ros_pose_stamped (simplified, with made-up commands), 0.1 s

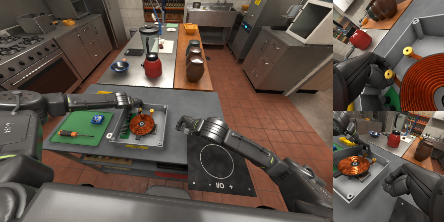R 398 -23 152, -6 43 -90, 99 16 1, 0, tips 13 36 102, 20 42 105, 4 41 105, -8 35 51, -18 34 46. L 563 227 60, 0 0 -100, -96 26 1, 17, tips 9 -26 103, 20 -56 105, 6 -57 106, -8 -36 48, -18 -35 43. Base. Head 6 51. Camera 128 8 624, 62 6 -78, 10 -99 0
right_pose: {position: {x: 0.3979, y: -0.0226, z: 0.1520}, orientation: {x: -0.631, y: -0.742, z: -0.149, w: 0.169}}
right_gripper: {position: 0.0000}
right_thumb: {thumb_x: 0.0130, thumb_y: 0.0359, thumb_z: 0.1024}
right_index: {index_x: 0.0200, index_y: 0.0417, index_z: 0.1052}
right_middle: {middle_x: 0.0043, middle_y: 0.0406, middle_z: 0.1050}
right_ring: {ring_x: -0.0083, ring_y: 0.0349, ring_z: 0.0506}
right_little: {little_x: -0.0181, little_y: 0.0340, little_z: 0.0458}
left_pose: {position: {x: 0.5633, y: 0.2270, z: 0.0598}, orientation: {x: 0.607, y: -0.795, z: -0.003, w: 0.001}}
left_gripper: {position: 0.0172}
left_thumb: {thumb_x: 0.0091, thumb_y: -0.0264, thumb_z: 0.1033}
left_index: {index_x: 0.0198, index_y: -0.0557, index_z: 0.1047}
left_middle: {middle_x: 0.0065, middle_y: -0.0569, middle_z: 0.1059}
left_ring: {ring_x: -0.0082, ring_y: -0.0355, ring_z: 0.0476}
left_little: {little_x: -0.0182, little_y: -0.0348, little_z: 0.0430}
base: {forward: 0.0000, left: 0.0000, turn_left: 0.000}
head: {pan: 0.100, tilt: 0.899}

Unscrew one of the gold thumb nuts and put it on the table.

right_pose: {position: {x: 0.3985, y: -0.0226, z: 0.1517}, orientation: {x: -0.631, y: -0.742, z: -0.148, w: 0.169}}
right_thumb: {thumb_x: 0.0138, thumb_y: 0.0368, thumb_z: 0.1019}
right_index: {index_x: 0.0198, index_y: 0.0397, index_z: 0.1042}
right_middle: {middle_x: 0.0041, middle_y: 0.0402, middle_z: 0.1040}
right_ring: {ring_x: -0.0084, ring_y: 0.0351, ring_z: 0.0506}
right_little: {little_x: -0.0177, little_y: 0.0337, little_z: 0.0458}
left_pose: {position: {x: 0.5656, y: 0.2285, z: 0.0594}, orientation: {x: 0.782, y: -0.624, z: -0.002, w: 0.000}}
left_gripper: {position: 0.0025}
left_thumb: {thumb_x: 0.0161, thumb_y: -0.0445, thumb_z: 0.0970}
left_index: {index_x: 0.0181, index_y: -0.0458, index_z: 0.1017}
left_middle: {middle_x: 0.0050, middle_y: -0.0459, middle_z: 0.1009}
left_ring: {ring_x: -0.0083, ring_y: -0.0357, ring_z: 0.0473}
left_little: {little_x: -0.0179, little_y: -0.0348, little_z: 0.0430}
